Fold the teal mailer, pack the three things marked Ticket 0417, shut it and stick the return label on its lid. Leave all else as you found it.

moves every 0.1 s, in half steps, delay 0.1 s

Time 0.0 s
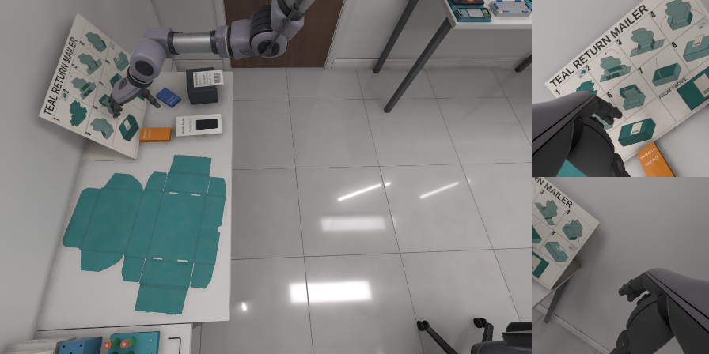C566 R412648511500600500400500496096t515488623i526605624m505606625r484606622l460602603e514618504 L401675390500600500600500504096t515512623i526395624m505394625r484394622l460398603e505612397

hold
B499502500
B498507498
B495514497
B493521495
B490528494
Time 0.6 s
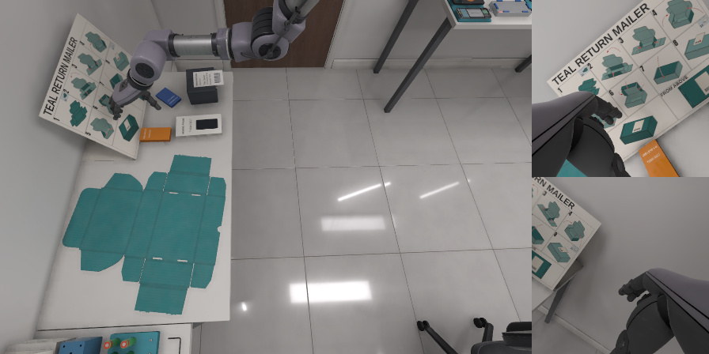C566 R415648508500600500400500497096t515488623i526605624m505606625r484606622l460602603e517618499 L403675386500600500600500503096t515512623i526395624m505394625r484394622l460398603e506612392

B488535492
B486541491
B484546490
B482551489
B481556487
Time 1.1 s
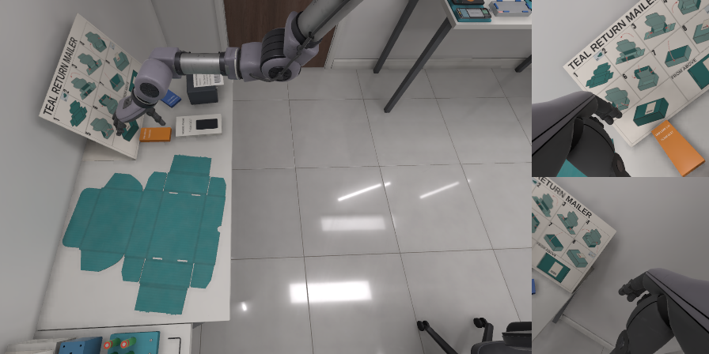C566 R426648490500600500400500501096t515488623i526605624m505606625r484606622l460602603e527618478 L410675369500600500600500499096t515512623i526395624m505394625r484394622l460398603e513612371

B480559486
B479563486
B478566486
B477568485
B477568484
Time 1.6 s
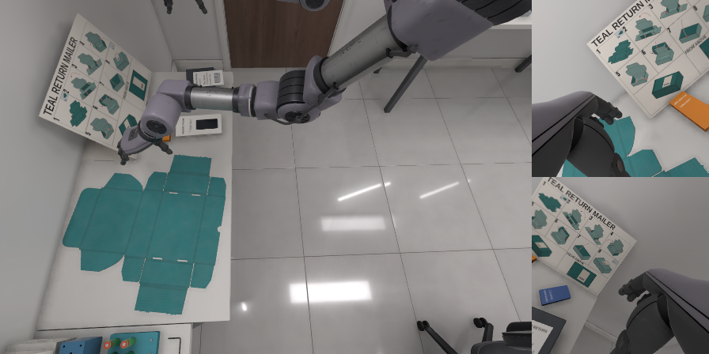C566 R441648462500600500400500506096t515488623i526605624m505606625r484606622l460602603e542618445 L419675342500600500600500494096t515512623i526395624m505394625r484394622l460398603e522612340

B476570484
B477569485
B477569485
B478567485
B479564485
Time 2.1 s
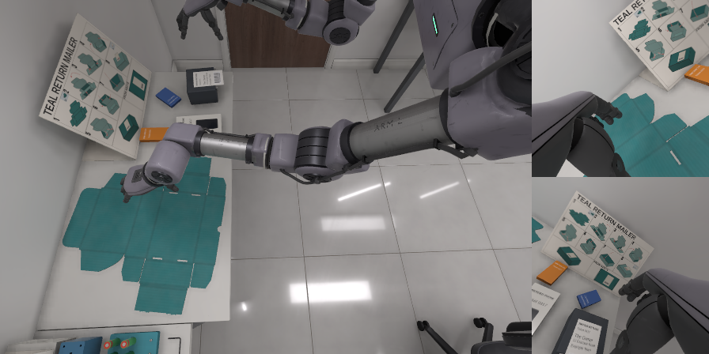C566 R456648432500600500401500512096t515488623i526605624m505606625r484606622l460602603e555618409 L427675314500600500599500488096t515512623i526395624m505394625r484394622l460398603e530612305

B479561486
B480558487
B482552488
B484547489
B486543491
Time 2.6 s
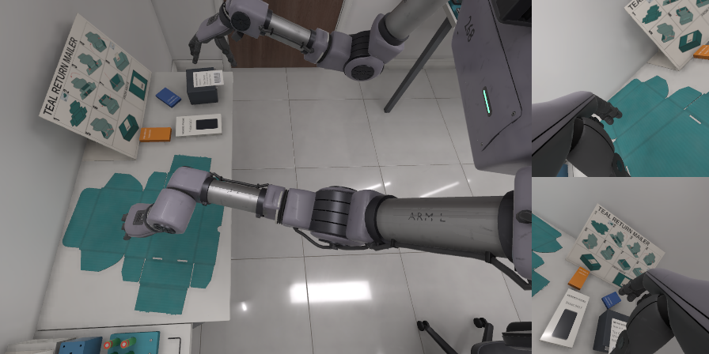C566 R467648408500600500401500517096t515488623i526605624m505606625r484606622l460602603e565618380 L432675291500600500599500484096t515512623i526395624m505394625r484394622l460398603e534612277

B487537492
B490530493
B492523494
B494517496
B496509498
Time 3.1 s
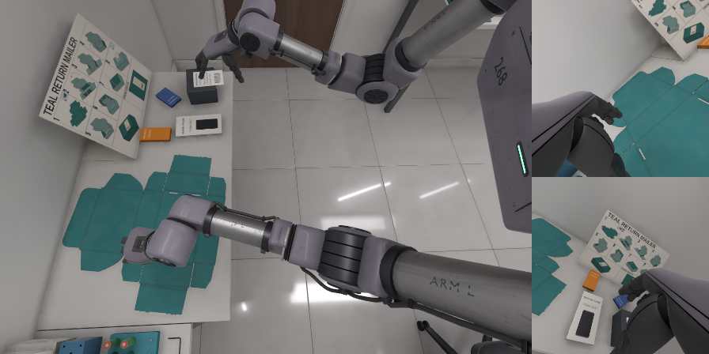C566 R471648394500600500402500519096t515488623i526605624m505606625r484606622l460602603e569618364 L434675278500600500598500481096t515512623i526395624m505394625r484394622l460398603e536612262

hold
hold
hold
hold
hold
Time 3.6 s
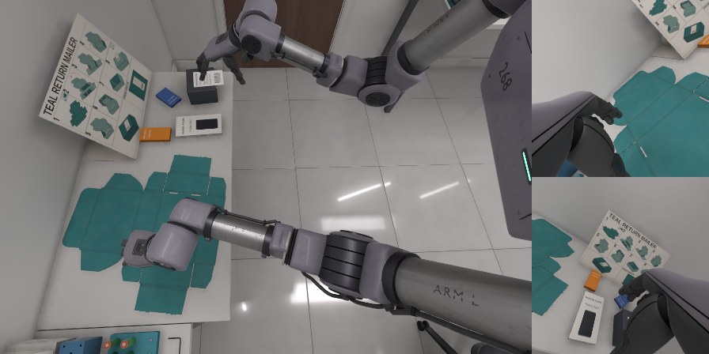C566 R472648394500600500402500519096t515488623i526605624m505606625r484606622l460602603e570618364 L434675278500600500598500481096t515512623i526395624m505394625r484394622l460398603e536612261

Lt511493502i501495498m500498500
Lt543468499i502485493m500490498r499495498l500499499
Lt559437483i503470481m500476494r499485495l499494496
Lt544416463i503471479m500462483r497472485l497486490
Lt499415453i503477479m500466480r497471480l496483486
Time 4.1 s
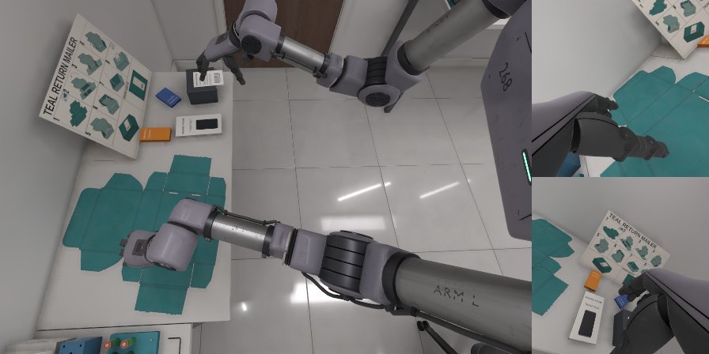C566 R472648394500600500402500519096t515488623i526605624m505606625r484606622l460602603e570618364 L434675278500600500598500481070t578453608i529367608m505367618r482377615l459393600e536612261

Lt482446468i501491490m500484488r498480484l497486487
Li500497496m500492492r499489490
Lt490493497i500499499
Lt494496498i500499499l499497496
Rt511507502i501505498m500502500
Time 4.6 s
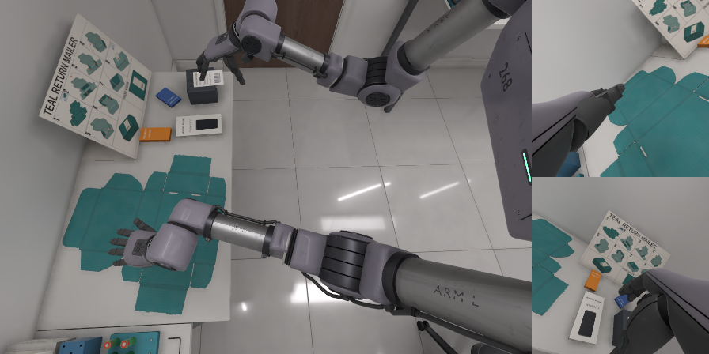C566 R472648394500600500402500519096t515488623i526605624m505606625r484606622l460602603e570618364 L434675278500600500598500481031t558397575i530356597m505347602r480355598l457381590e536612261

Rt543533499i502515493m500510498r499506498l500501499 Li500500499
Rt559563483i503530481m500524494r499515495l499506496 Li500500499
Rt543584463i503529479m500538483r497528485l497514490 Lt501500500
Rt499584453i503523479m500534480r497529480l496517486
Rt482554468i501509490m500516488l497514487 Lt499500500
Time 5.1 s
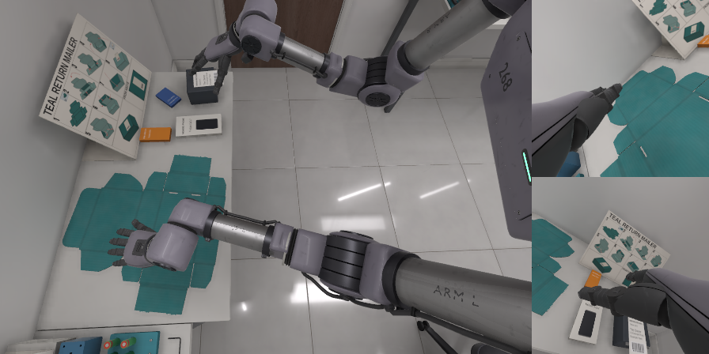C566 R472648394500600500402500519050t578578589i530640602m505646610r481634608l458613595e570618364 L434675278500600500598500481030t558396574i530357596m505347602r480355598l457381590e536612261

Rt482523487i500503496m500508492r499510491 Lt497499501i500500501
Rt493506497i500501499r499505495 Lt496499501
R498500498t493504498i500501499l499503496 L500498500t495498500
R481490483500490500500 L492478489500506500500t498499500
R458476464500478500500i500500499 L482450477500512500500t502501500
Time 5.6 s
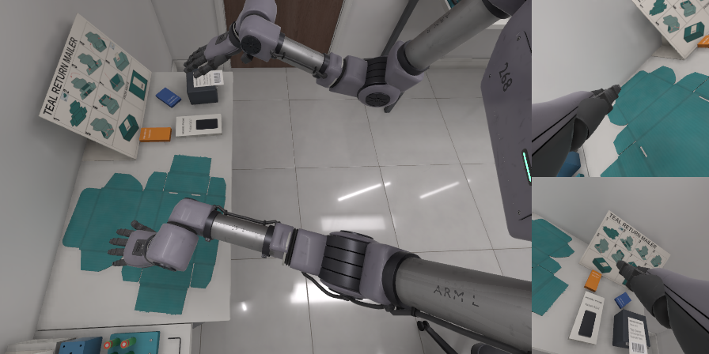C566 R471647393500600500401500517030t556604574i530643597m505654602r480645597l457619590e568618363 L434674278500600500598500480028t553395574i530357597m505347602r480355598l456381590e536612261

R439468451500470500500i500500499 L470432466500516500500t502501500
R435468450500468500500 L470430466500516500500
R436470452500468500500 L473432468500516500500
R436468452500470500500 L475432468500516500500
R434468452500470500500 L470432466500516500500
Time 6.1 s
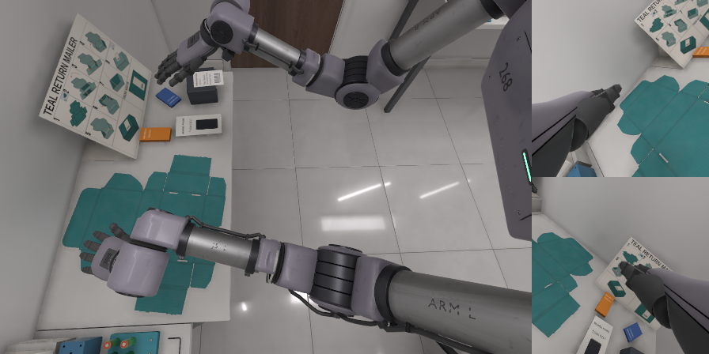C566 R454639380500600500401500488029t555604574i530643596m505654602r480645597l457619590e550612357 L427656269499600500594501465029t555396574i530357597m505347602r480355598l456381589e529611254

R432468452500470500500 L473434468502516498500
R432468452500470500500 L473434468502516498500
R429468451498470502500 L471432468500516500500
R427470451498470502500 L471432468500516500500
R425468449500468500500 L471432468500516500500
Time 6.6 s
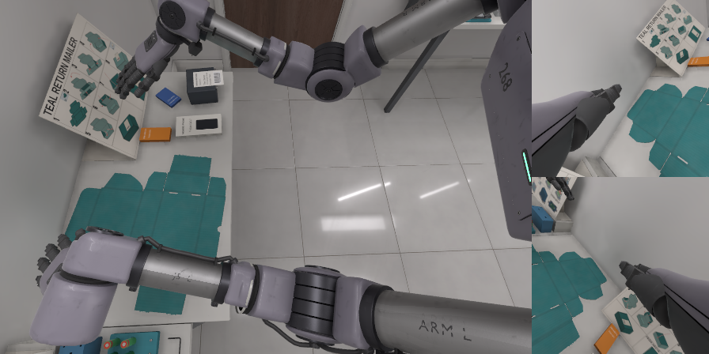C566 R435631367500600500408500461029t555604574i530643596m505654602r480645597l456619590e531598353 L419638260500600500587500451029t555396574i530357597m505347602r480355598l456381589e518606245

R425468451500470500500 L469434469500516500500
R425468451500470502500 L471436470500516498500
R450480467500480502500i500500501 L480456479
R480492487 L492482491502504500500
R500502498
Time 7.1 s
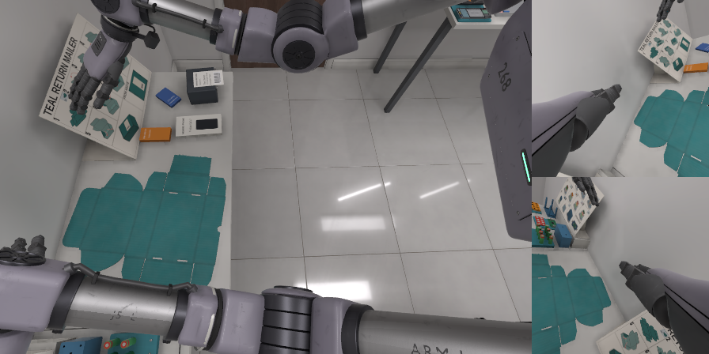C566 R420625357500600500418500442029t555604574i530644597m505654602r480645597l456619589e516580352 L413625254500600500582500442029t555396574i530357597m505347602r480355598l456381589e509598239

hold
hold
hold
L500502502
R500506500 L500506500
R500514500e500514500 L500514500e500514502
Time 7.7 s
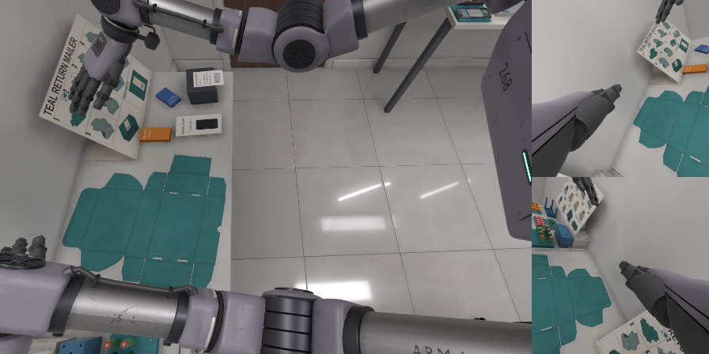C566 R421625357500600500418500443029t555604574i530643597m505654602r480645597l456619589e516580352 L414625254500600500582500442029t555396574i530357597m505347602r480355598l456381589e509599239

R500522500e500524500 L500522500e500524502
R502530502l499503497e500532500 L500528500e498532502
R500532500e500534500 L500532500e500534502
R500542500e500540500 L500542500e500540502
R500550500l500502497e500542500 L502550500e502544502
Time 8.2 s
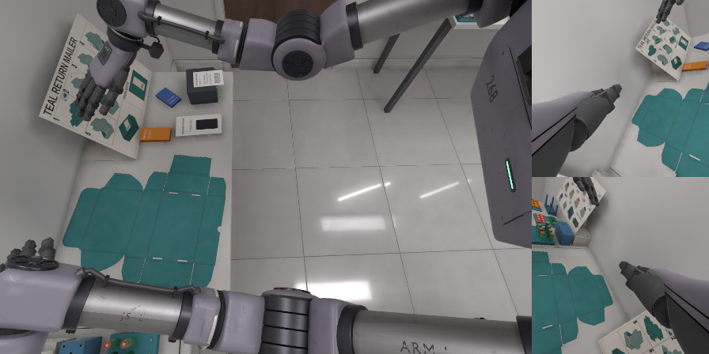C566 R421632357500600500418500443029t555604574i530643597m505654602r480645597l456622586e516588352 L414632254500600500582500442029t555396574i530357597m505347602r480355598l456381589e509607239

R500552500l500501498e500542500 L500552500e502544502
R500544500l500500499e500540500 L500544500e500542502
R500542500e500542500 L500542500e500542502
R500542500l500500501e500542500 L500542500e500542502
R500544500e500542500 L500544500e500542502
